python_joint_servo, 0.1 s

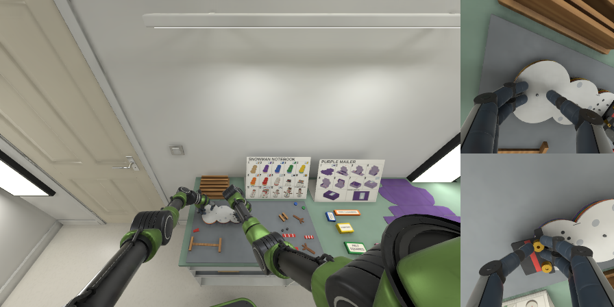R joints -11 21 57 -30 -103 -50, 540 -186 909, 1 1 -100, 48 88 1, 8, tips 0 -13 145, 12 13 146, -12 11 146. L joints -10 45 10 62 -62 66, 628 14 909, 1 -21 -98, 2 -98 21, 28, tips 0 23 145, 12 -22 147, -12 -22 147. Torso joints 838. Base. Camera 115 -18 1849, 72 -16 -68, -21 -98 0
right.servo_j([-0.194, 0.370, 0.987, -0.529, -1.799, -0.874])
right.gripper.move(0.008)
right.move_thumb(0.000, -0.013, 0.145)
right.move_index(0.012, 0.013, 0.146)
right.move_middle(-0.012, 0.011, 0.146)
left.servo_j([-0.167, 0.783, 0.179, 1.074, -1.075, 1.151])
left.gripper.move(0.028)
left.move_thumb(0.000, 0.023, 0.145)
left.move_index(0.012, -0.022, 0.147)
left.move_middle(-0.012, -0.022, 0.147)
torso.move(0.838)
base.move(0.000, 0.000, 0.000)

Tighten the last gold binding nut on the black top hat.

right.servo_j([-0.115, 0.481, 0.815, -0.158, -1.972, -0.239])
right.gripper.move(0.000)
right.move_thumb(0.000, -0.006, 0.142)
right.move_index(0.012, 0.007, 0.144)
right.move_middle(-0.012, 0.007, 0.145)
left.servo_j([-0.166, 0.764, 0.210, 1.071, -1.083, 1.163])
left.gripper.move(0.031)
left.move_middle(-0.012, -0.028, 0.148)
base.move(0.000, 0.000, 0.001)
